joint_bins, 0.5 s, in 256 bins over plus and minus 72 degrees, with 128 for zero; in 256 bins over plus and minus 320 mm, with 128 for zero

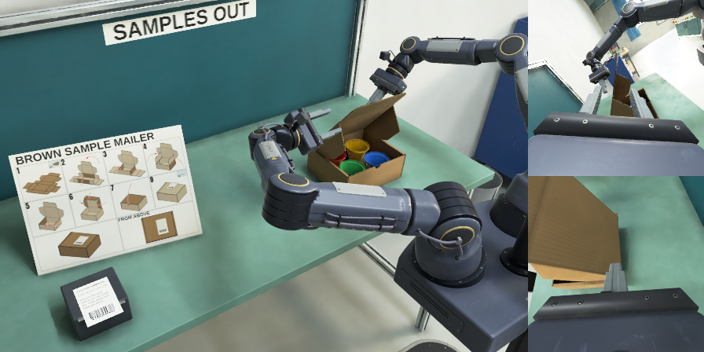R joints 17 58 29 55 0 71 -91, 630 -113 177, -1 70 -71, 100 0 0, 0. L joints 62 61 68 90 -163 -65 40, 495 162 266, 5 -100 -1, -80 -4 -59, 50. Torso joints 570. Base. Camera -386 938 923, 68 -44 -59, -53 -85 2

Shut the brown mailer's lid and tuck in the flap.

124 130 128 129 128 125 131 0 121 124 122 129 136 130 122 116 128 128 128 128
